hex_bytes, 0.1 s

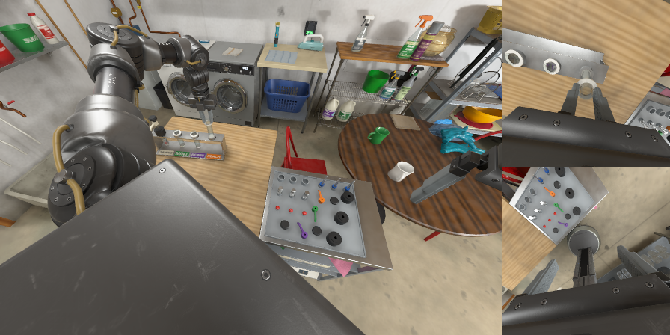R 303 229 81, 0 100 0, 75 0 -67, 110. L -209 503 665, 0 100 0, 99 0 -11, 27. Base. Head 42 53. Camera 1588, 0 80 60, 100 0 0

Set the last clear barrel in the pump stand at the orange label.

800800800800800800000804800878800800800CF4800800800800800
